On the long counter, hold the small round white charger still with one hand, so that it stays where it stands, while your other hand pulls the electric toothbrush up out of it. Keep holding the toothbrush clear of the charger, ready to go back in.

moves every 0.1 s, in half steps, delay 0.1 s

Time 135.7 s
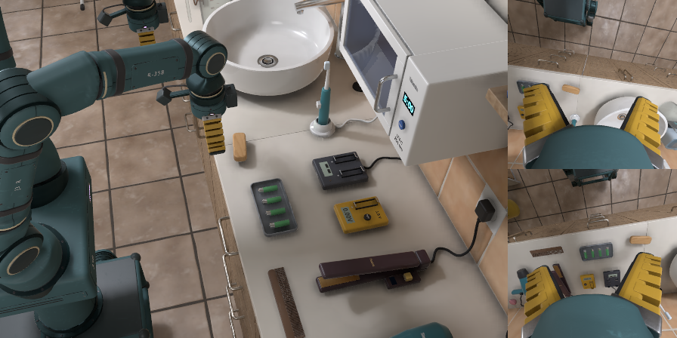C548 R472701457500600500478500598087e408636404 L432696524500600500478500598087e349634522

hold
R506502505502508498500 L510502503500502496500
R513506513508520495500 L525506508499504490500
R524516526515536491500 L549514518495508484500
R535524539523552488500 L572520526494512475500
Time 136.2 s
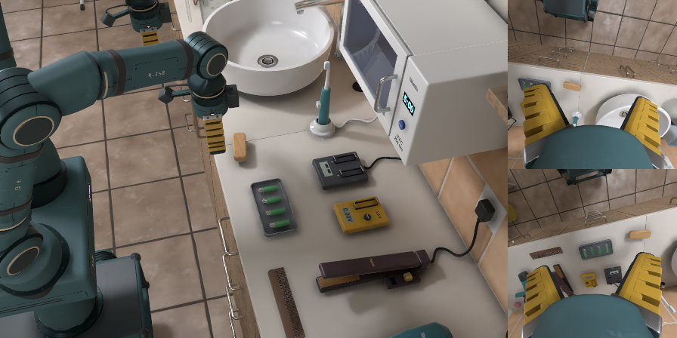C548 R475702459504600505492495600087e409636405 L438698526507600498481503598087e351634523

R544532546529562486500 L584526529494512471500
R546538548533566489500 L586528528496512472500
R548546552537566491500 L586530528496512472500
R549550554539564495494 L586530528496512472490
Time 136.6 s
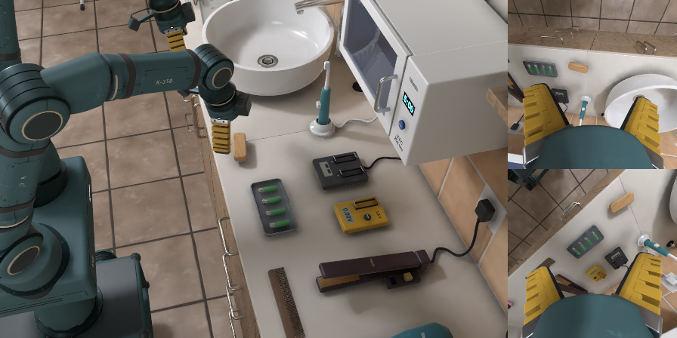C548 R484710470518596522536472589087e412637410 L455703531525596493491509599087e362635525

R551556555540562497500 L588532526499512470500
R551558555542560500489 L586532524498510472481
R553562555546560502500 L586532522498510472500
R553564557548556504484 L584534521498510472483
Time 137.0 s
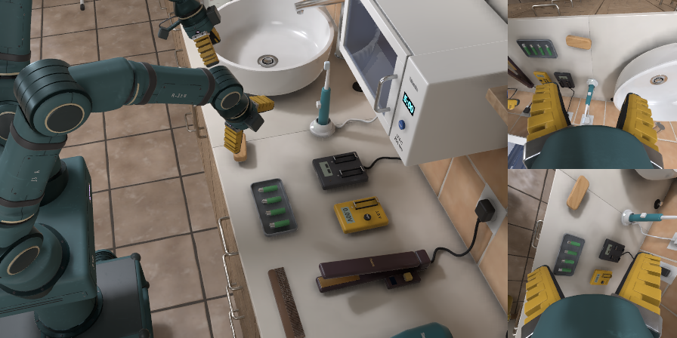C548 R495723481532586539569451553077e419642418 L474710536543589489502512599069e374639528

R555568559549556508500 L587538520500510472500
R555568561551554510493 L587538518500510472489
R555568561553550513500 L587538512500510472500
R555568561555546515500 L585538511500508472496
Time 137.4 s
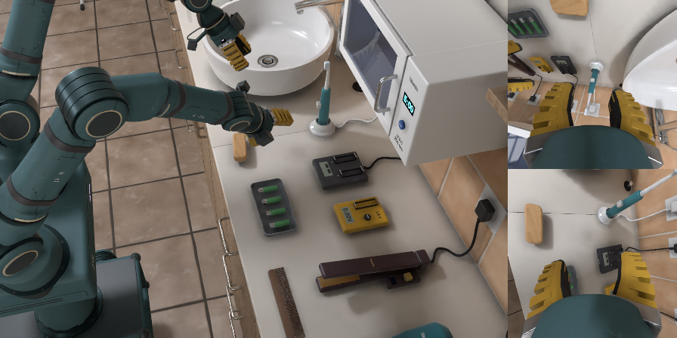C548 R507737494544573553584446504065e433654422 L492718540559580485511511599050e387647534

R555566561559544517500 L586540507503508470500
R555566561561542519500 L588542506503508470500
R555560561560538521500 L584540501502508472500
R555556563562536521497 L584540499503508470500
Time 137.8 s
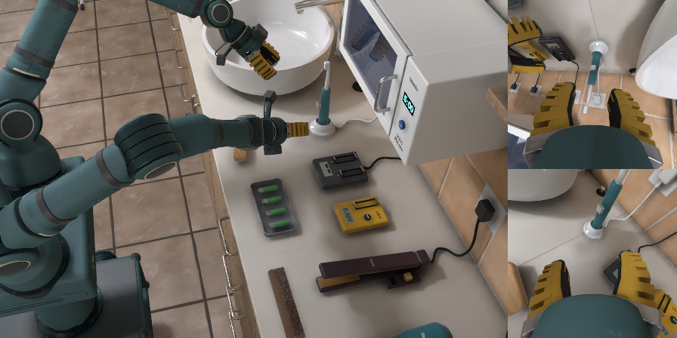C548 R518751507553555564585466459065e453679416 L510726541572567482519506598048e398659543

R553550559560532521500e566672478 L581540495503508470500
R550542550556526521500 L571538494502506474500
R539530539547518516500 L555528491502504478500
R526520522531512511500 L537518491501502486500
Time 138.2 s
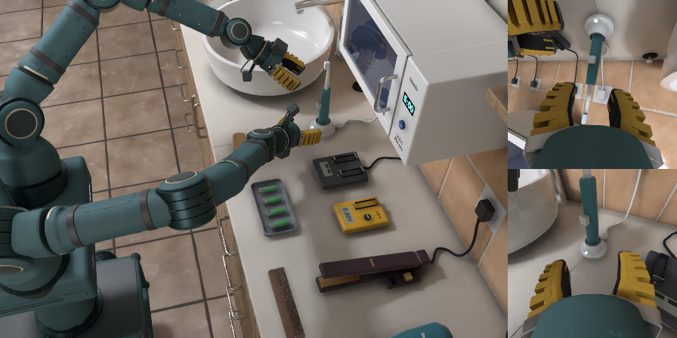C548 R528760518560537571577499436064e463710413 L525734539582553479524501597048e407676550

R513510513518508506500 L521510494501502492500
hold
R502500502 L500500500498500498500
hold
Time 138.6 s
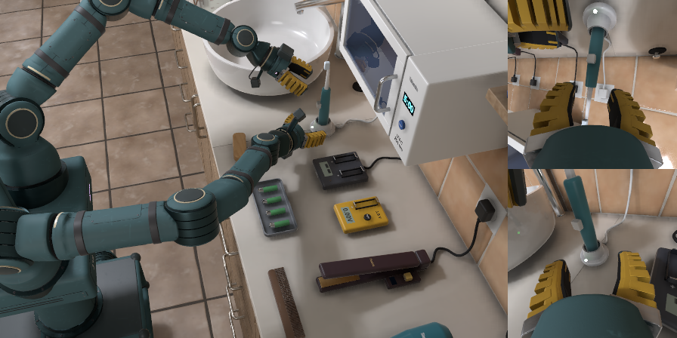C548 R530762520561533572574506433064e463717414 L528735539584550479525500597048e408679552

hold
R502500502502498500497 L502502500500500500495
R507504509 L508506499500502500500
R515510517500496500500 L516510495500504500500
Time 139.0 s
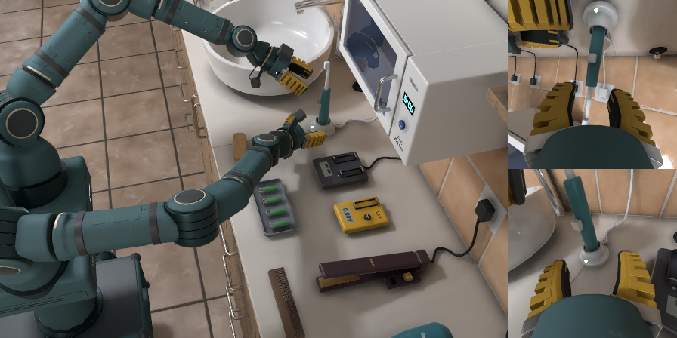C548 R531762520561532572575507434064e463719414 L528736538584550478525500597048e409680552

R522516528500496500500 L525514494500506500500
R527520534500494500500 L531516493502506500500
R531520537 L533518491502504500500
R529516537500496500500 L533518491500504500500
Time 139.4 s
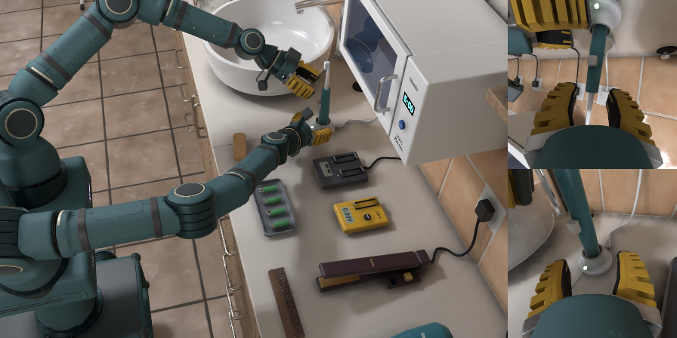C548 R537766527558533574577507437062e461724425 L534739537583550475529500596044e414686550

R521510532 L531518493
R518508526500498500500 L531518493500502500500
R515504517 L527516490
R509502511500500500468 L521512492500502500500
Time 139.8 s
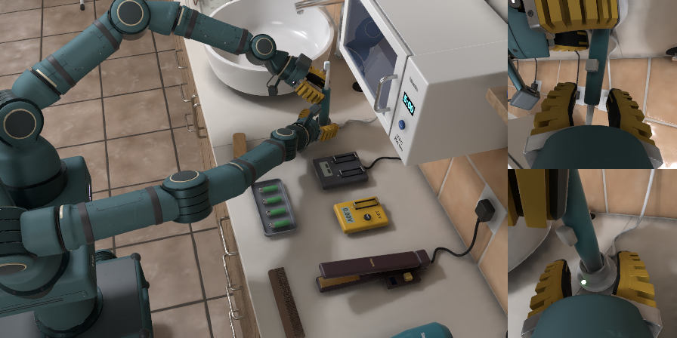C548 R541768532557533576578507438062e458727436 L541743535582550473531500595044e420692546

R503500506 L512508497
L508504497
L504502498
hold
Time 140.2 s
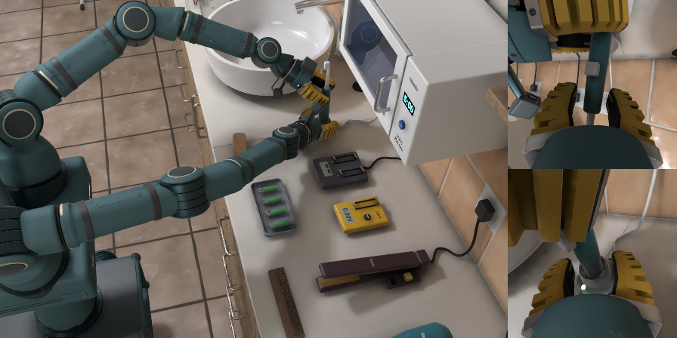C548 R541768533557533575578507438040e457728438 L543744534582550473531500595044e422694545

L500500502
L500500502500500500460
L500500500500500500460
R500500500500500500494 L500500500500500500460
hold
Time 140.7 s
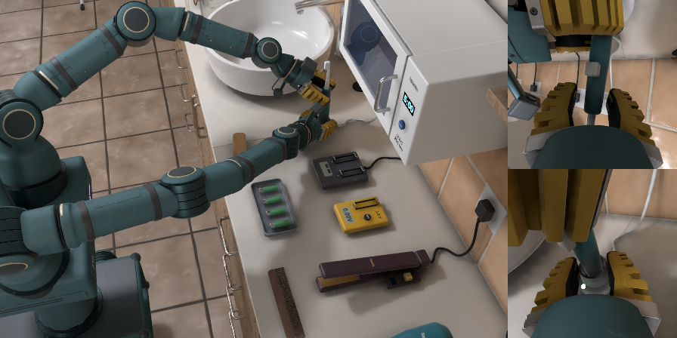C548 R541768533557533575578507438039e457728438 L543744534582550473531500595044e422694545

L500500500500500500460
hold
hold
L502496500
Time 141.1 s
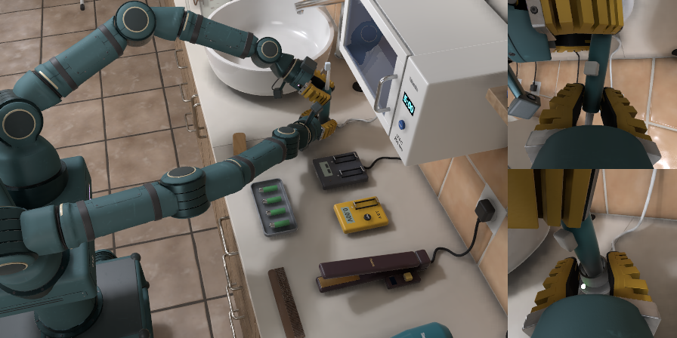C548 R541768533557533575578507438039e457728438 L543744534582550473531500595022e422694545

L502488500
L500474500
L500464500
L500454500
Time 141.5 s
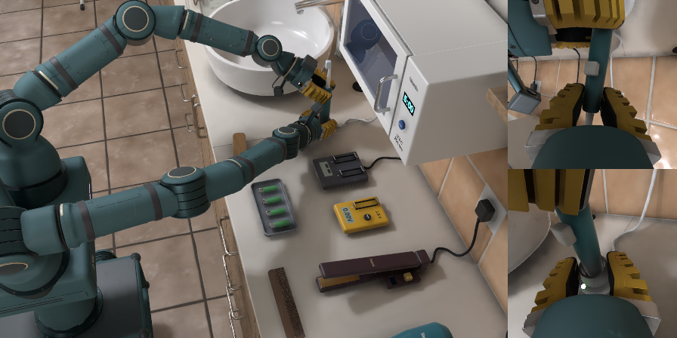C548 R541768533557533575578507438039e457728438 L543740534582550473531500595022e422691544

L500446500
L500448500
L500454500
L500468500
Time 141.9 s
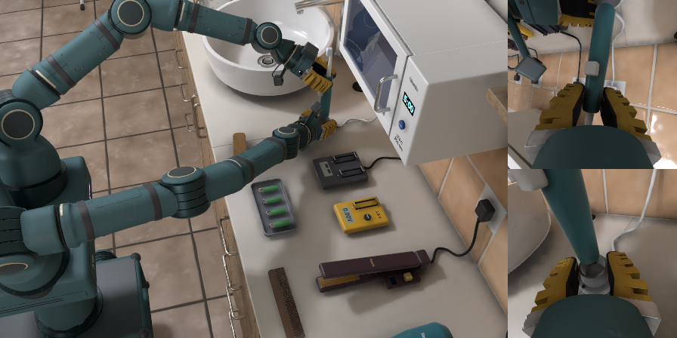C548 R541768533557533575578507438039e457728438 L543730534582550473531500595022e420685542

L500478500
L500490500
hold
hold
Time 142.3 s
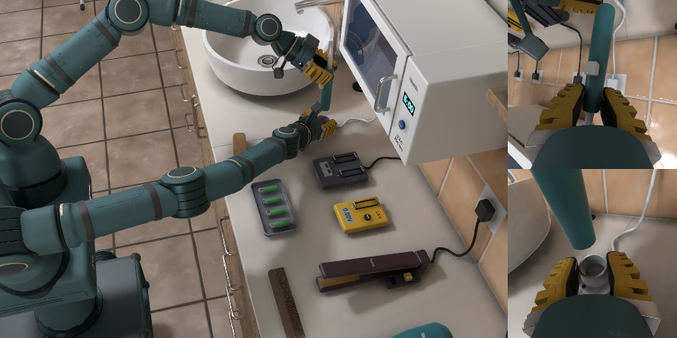C548 R541768533557533575578507438039e457728438 L543726534582550473531500595022e420684542

R500500500500500500529
hold
hold
hold
R498500498
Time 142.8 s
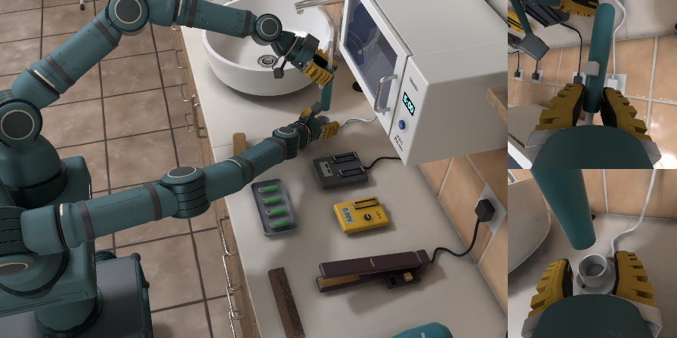C548 R541768533557533575578507438064e457728438 L543726534582550473531500595022e420684542

R493498489 L500498500
R484492477
R473484460
R462478449
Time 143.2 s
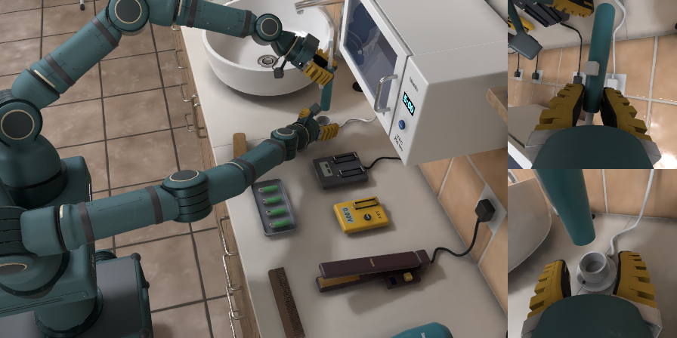C548 R539767530557533575578507438064e461725428 L543726534582550473531500595022e420684542

R457472442
R459470444
R464472449
R470476457
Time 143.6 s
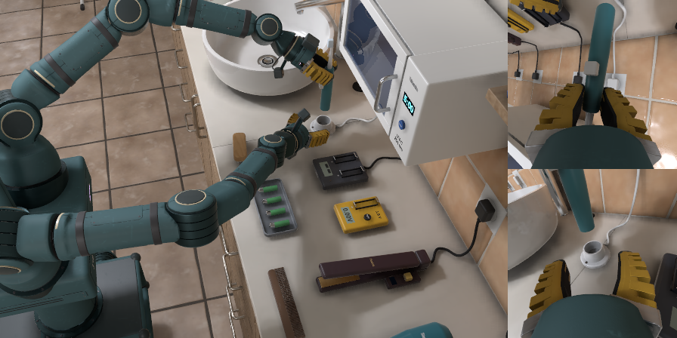C548 R530761518557532575578507438064e464717409 L543726534582550473531500595022e420684542

R477484470
R484488479
hold
hold
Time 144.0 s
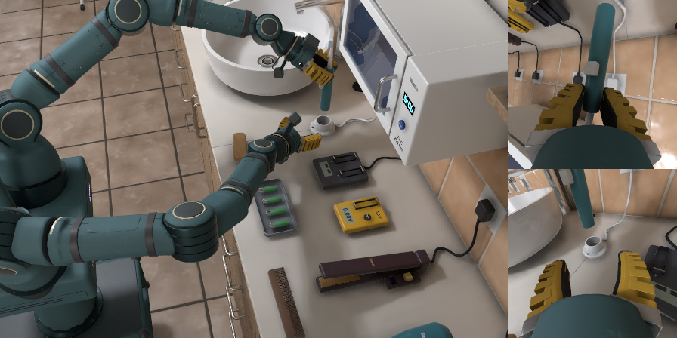C548 R525757512557533575578507438064e464714403 L543726534582550473531500595022e420684542

hold
R500500500
hold
hold
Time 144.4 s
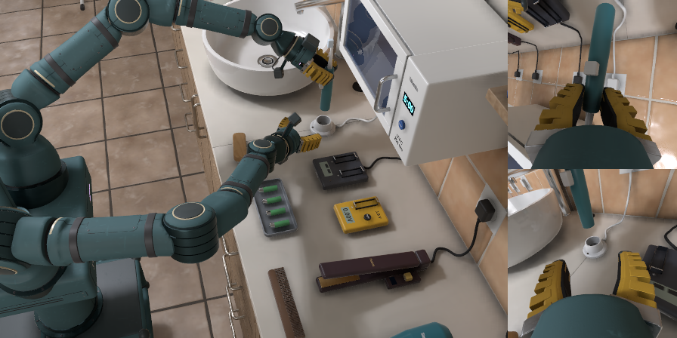C548 R525757512557533575578507438064e464714403 L543726534582550473531500595022e420684542

L500500500
hold
hold
hold
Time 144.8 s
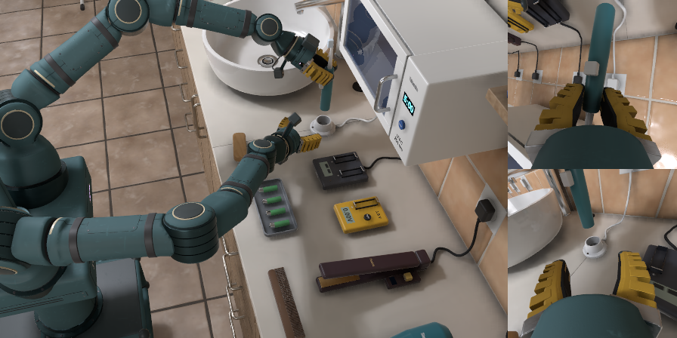C548 R525757512557533575578507438064e464714403 L543726534582550473531500595022e420684542

done
